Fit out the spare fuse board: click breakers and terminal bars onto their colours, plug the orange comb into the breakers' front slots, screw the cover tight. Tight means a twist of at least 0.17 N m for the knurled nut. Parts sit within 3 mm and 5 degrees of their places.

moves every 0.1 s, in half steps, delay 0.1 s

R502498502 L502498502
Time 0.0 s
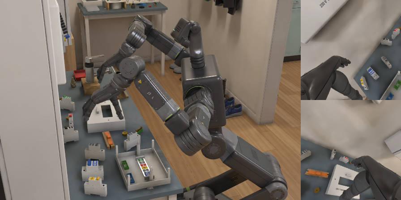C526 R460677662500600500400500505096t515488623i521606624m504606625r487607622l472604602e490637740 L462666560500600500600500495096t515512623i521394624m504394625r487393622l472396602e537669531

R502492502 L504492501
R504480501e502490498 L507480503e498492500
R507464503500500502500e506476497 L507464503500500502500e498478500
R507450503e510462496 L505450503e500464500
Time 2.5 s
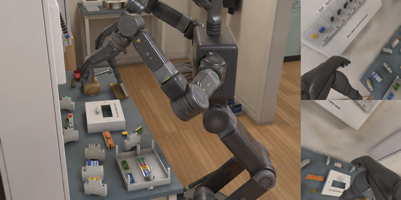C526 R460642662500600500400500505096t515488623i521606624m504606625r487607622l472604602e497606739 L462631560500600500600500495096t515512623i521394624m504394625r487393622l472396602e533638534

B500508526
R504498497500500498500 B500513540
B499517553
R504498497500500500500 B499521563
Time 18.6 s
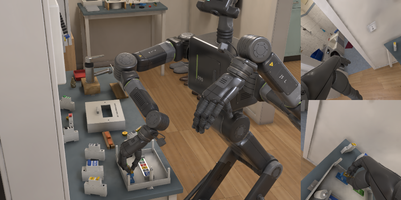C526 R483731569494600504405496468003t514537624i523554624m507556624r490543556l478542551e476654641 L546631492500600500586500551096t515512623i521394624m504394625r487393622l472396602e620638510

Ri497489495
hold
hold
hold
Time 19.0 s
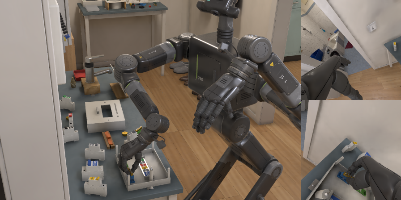C526 R483731569494600504405496468003t514537624i522555624m507556624r490543556l478542551e476654641 L546631492500600500586500551096t515512623i521394624m504394625r487393622l472396602e620638510

hold
R501498504
hold
R499498504
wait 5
Rt502524490
hold
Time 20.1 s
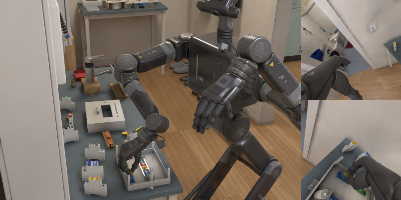C526 R482731569494600504405496468003t514537624i522555624m507556624r490543556l478542551e476654641 L546631492500600500586500551096t515512623i521394624m504394625r487393622l472396602e620638510

hold
R504500497505510503500
R505502493509520507500e528522465
R507504495509518505500
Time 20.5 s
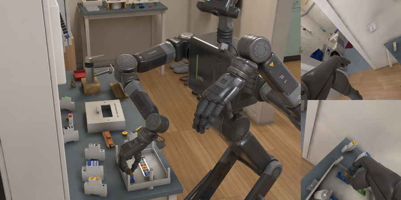C526 R482731569494600505405495470003t513537624i522555624m507556624r490543556l478542551e477654640 L546631492500600500586500551096t515512623i521394624m504394625r487393622l472396602e620638510

Re511526492
R500500502
R499502504e501522506
R498506502e503522504
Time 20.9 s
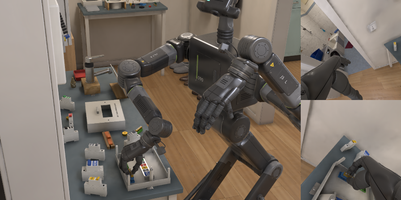C526 R483732568492599510403495478003t513537624i522555624m507556624r490543556l478542551e480659637 L546631492500600501586500551096t515512623i521394624m504394625r487393622l472396602e620638510

R500514502e505528505
R500520502e507534505
R501524504e509540507
R501520504e507530505
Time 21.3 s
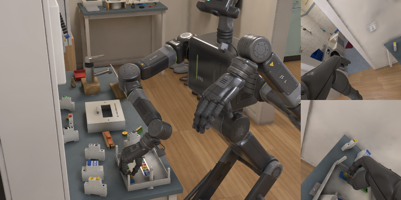C526 R483735568492599509403494478003t513537624i522554624m507555624r490543556l478542551e480665639 L546631492500600500586500551096t515512623i521394624m504394625r487393622l472396602e620638510

Rt505526489i500491496
hold
hold
R501526504
